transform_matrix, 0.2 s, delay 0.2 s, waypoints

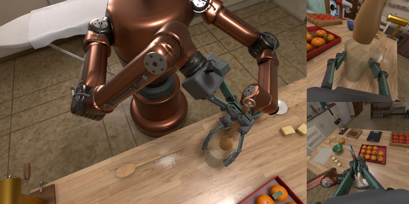R 738 23 1124, 64 45 -62, 57 -82 0, 3. L 731 2 843, 42 -81 -41, -89 -46 0, 84. Camera 888 -234 1571, -55 12 -83, 36 93 -11
right matrix: 0.507 0.572 0.645 0.738 0.355 -0.820 0.449 0.023 0.785 0.001 -0.619 1.124; gripper: 0.003
left matrix: 0.188 -0.889 0.416 0.731 -0.369 -0.457 -0.809 0.002 0.910 -0.001 -0.414 0.843; gripper: 0.084

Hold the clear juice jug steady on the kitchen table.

right matrix: 0.508 0.572 0.645 0.739 0.354 -0.820 0.449 0.023 0.785 0.001 -0.619 1.082; gripper: 0.000
left matrix: 0.189 -0.888 0.420 0.732 -0.370 -0.460 -0.807 0.002 0.910 -0.003 -0.415 0.841; gripper: 0.078
